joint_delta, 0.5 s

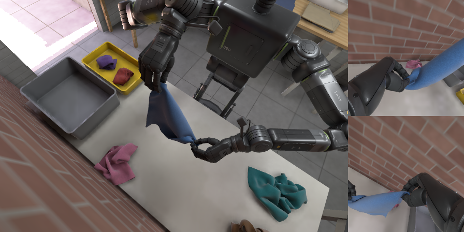R joints 96 29 -55 105 58 -102 62, 499 -89 482, 21 10 -97, 98 2 21, 0, tips 17 43 123, 22 57 125, 5 53 124, -12 50 122, -27 52 110. L joints 82 57 -90 112 64 -27 86, 499 87 264, 0 -78 -62, -100 0 0, 1, tips 14 -42 122, 16 -59 126, 4 -57 126, -13 -53 122, -27 -52 109. Torso joints 351. Base. Camera 721 93 892, -38 -20 -90, -59 80 7

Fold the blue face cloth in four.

R509497493495505493508500t503528485i497482492m500493496r500500500l500500500 L496496502502486498513499t505473486i504523490m500510495r501501500l500500500 B500500500
